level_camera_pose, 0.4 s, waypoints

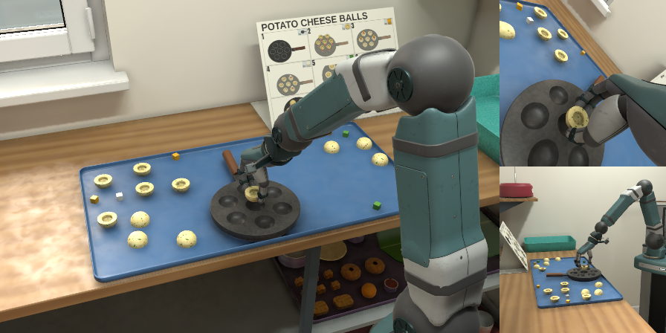R 17 706 928, 0 100 0, -47 0 88, 35, tips 15 22 124, 24 72 125, 7 72 125. Base. Camera 775, 0 57 82, 100 -1 0
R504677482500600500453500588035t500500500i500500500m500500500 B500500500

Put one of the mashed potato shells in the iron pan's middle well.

R505678482500600500454500589020t501505499i500497499m500497499
